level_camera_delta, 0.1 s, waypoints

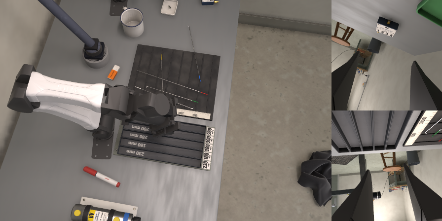R 4 929 291, 69 72 4, -8 3 100, 48. L 35 908 890, 71 70 -5, -8 15 99, 75. Camera 1032, -1 94 35, 100 1 0

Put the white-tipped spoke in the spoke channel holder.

R500520560497526524480
